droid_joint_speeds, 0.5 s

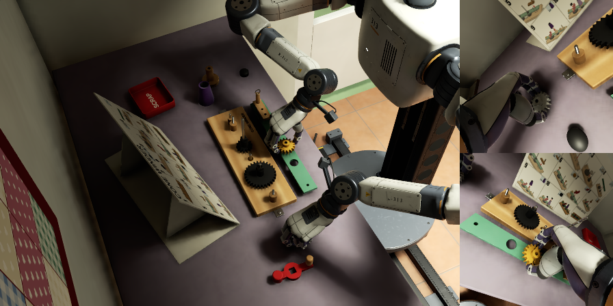R joints 84 16 -99 124 44 -98 110, 421 18 41, 0 0 -100, 100 -3 0, 43, tips 15 16 124, 24 75 125, 6 73 125, -10 40 61, -21 40 56. L joints 102 69 -123 121 46 -48 66, 510 290 19, 0 0 -100, -100 9 0, 44, tips 16 -14 124, 24 -75 125, 6 -72 125, -10 -40 64, -21 -39 58. Torso joints 610. Base. Camera 866 853 1252, -19 -57 -80, -92 39 -6

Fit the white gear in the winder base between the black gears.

[0.05, 0.00, 0.03, 0.02, 0.07, -0.01, 0.00, 0.71, 0.000, 0.000, 0.000, 0.000, 0.000, 0.000, 0.000, 0.002, 0.000, 0.000, 0.002, -0.009, -0.001, 0.001, -0.005, 0.05, 0.02, 0.02, 0.02, 0.07, -0.04, -0.05, 0.70, 0.000, 0.000, 0.000, -0.001, 0.004, -0.001, 0.000, 0.004, -0.002, 0.000, 0.000, -0.009, -0.001, -0.001, -0.006, 0.007, 0.000, 0.000, 0.000]
